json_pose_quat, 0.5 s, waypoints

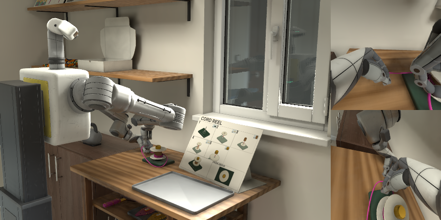R 637 157 85, -1 -1 -100, 59 81 -1, 0, tips 19 47 124, 19 58 125, 7 48 68, -12 47 60. L 714 209 16, 9 -67 -73, -99 -14 0, 0, tips 19 -44 123, 20 -56 124, 7 -49 68, -11 -47 60. Base. Camera -669 -1404 673, 67 72 -19, 73 -68 -1
{"right": {"position": [0.637, 0.157, 0.085], "rotation": [0.005, -0.308, -0.951, 0.005], "gripper": 0.000, "thumb": [0.019, 0.047, 0.124], "index": [0.019, 0.058, 0.125], "middle": [0.007, 0.048, 0.068], "ring": [-0.012, 0.047, 0.060]}, "left": {"position": [0.714, 0.209, 0.016], "rotation": [0.239, 0.702, -0.612, 0.275], "gripper": 0.000, "thumb": [0.019, -0.044, 0.123], "index": [0.020, -0.056, 0.124], "middle": [0.007, -0.049, 0.068], "ring": [-0.011, -0.047, 0.060]}, "base": [0.000, 0.000, 0.000]}

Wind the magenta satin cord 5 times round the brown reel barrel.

{"right": {"position": [0.687, 0.161, 0.083], "rotation": [0.001, -0.344, -0.939, 0.001], "thumb": [0.021, 0.063, 0.115], "index": [0.022, 0.043, 0.116], "ring": [-0.012, 0.046, 0.060]}, "left": {"position": [0.714, 0.208, 0.016], "thumb": [0.021, -0.059, 0.115], "index": [0.023, -0.042, 0.116], "ring": [-0.011, -0.046, 0.060]}}
